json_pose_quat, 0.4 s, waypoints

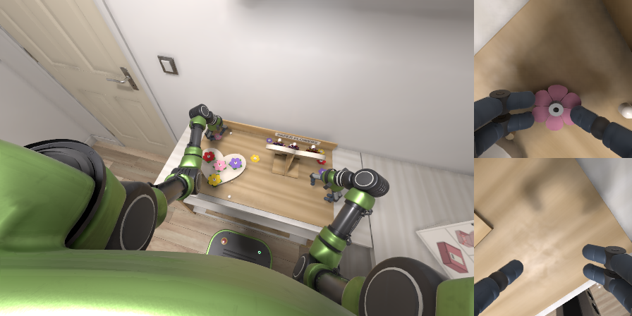R 439 -273 112, 0 0 -100, -57 -82 0, 62, tips 0 -40 139, 12 39 140, -12 39 140. L 658 304 30, 0 0 -100, 72 -70 0, 34, tips 0 25 129, 12 -25 131, -12 -25 131. Base. Camera 99 19 811, 49 14 -86, 28 -96 0
{"right": {"position": [0.439, -0.273, 0.112], "rotation": [0.001, 0.954, -0.299, 0.001], "gripper": 0.062, "thumb": [0.000, -0.040, 0.139], "index": [0.012, 0.039, 0.140], "middle": [-0.012, 0.039, 0.140]}, "left": {"position": [0.658, 0.304, 0.030], "rotation": [0.000, -0.921, -0.390, 0.000], "gripper": 0.034, "thumb": [0.000, 0.025, 0.129], "index": [0.012, -0.025, 0.131], "middle": [-0.012, -0.025, 0.131]}, "base": [0.000, 0.000, 0.000]}

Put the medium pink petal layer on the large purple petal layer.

{"right": {"index": [0.012, 0.038, 0.140]}, "left": {"position": [0.553, 0.196, 0.078], "rotation": [0.001, -0.922, -0.387, 0.001], "gripper": 0.030, "thumb": [0.000, 0.023, 0.128], "index": [0.012, -0.024, 0.131], "middle": [-0.012, -0.024, 0.130]}}
